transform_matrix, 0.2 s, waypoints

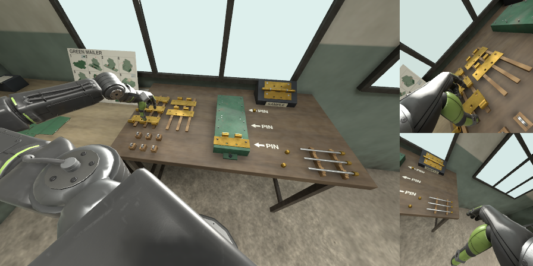R 395 -313 1118, 0 0 -100, 100 0 0, 96, tips 15 -12 123, 21 106 124, 4 106 125, -13 107 122, -28 104 102. L 323 526 905, 2 5 -100, -95 -31 -3, 48, tips 15 -3 125, 15 -90 126, 6 -43 74, -10 -40 66, -21 -39 60. Base. Head 37 50. Camera 81 47 1323, 51 39 -77, 60 -80 0
right matrix: 0.000 1.000 -0.001 0.395 1.000 0.000 0.001 -0.313 0.001 -0.001 -1.000 1.118; gripper: 0.096; thumb: 0.015 -0.012 0.123; index: 0.021 0.106 0.124; middle: 0.004 0.106 0.125; ring: -0.013 0.107 0.122; little: -0.028 0.104 0.102
left matrix: 0.310 -0.951 0.016 0.323 -0.950 -0.309 0.045 0.526 -0.038 -0.029 -0.999 0.905; gripper: 0.048; thumb: 0.015 -0.003 0.125; index: 0.015 -0.090 0.126; middle: 0.006 -0.043 0.074; ring: -0.010 -0.040 0.066; little: -0.021 -0.039 0.060
base: 0.000 0.000 0.000
head: 0.648 0.871

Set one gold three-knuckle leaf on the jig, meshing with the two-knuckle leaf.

right matrix: 0.000 1.000 -0.003 0.395 1.000 0.000 0.000 -0.313 0.000 -0.003 -1.000 1.118
left matrix: 0.446 -0.895 -0.011 0.308 -0.895 -0.446 0.005 0.564 -0.009 0.008 -1.000 0.895; index: 0.015 -0.089 0.126; middle: 0.006 -0.043 0.075; little: -0.021 -0.040 0.059
